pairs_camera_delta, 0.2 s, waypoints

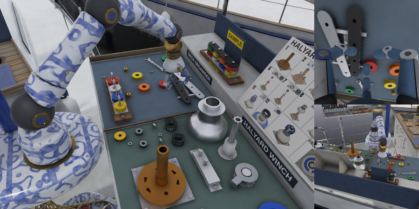R 77 -90 1096, 7 73 68, -99 -3 12, 37, tips 0 -32 135, 21 12 131, -21 12 131. Base. Camera 1577, 1 -75 -66

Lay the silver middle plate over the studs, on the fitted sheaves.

position x=+22 y=-8 z=+18 rotation rx=-0.5 ry=-8.9 rz=-9.6 grip=+1 thumb thumb_x=+0 thumb_y=+5 thumb_z=-3 index index_x=+2 index_y=+2 index_z=+1 middle middle_x=-2 middle_y=+1 middle_z=+1 | base forward=+0 left=+0 turn_left=+0.0
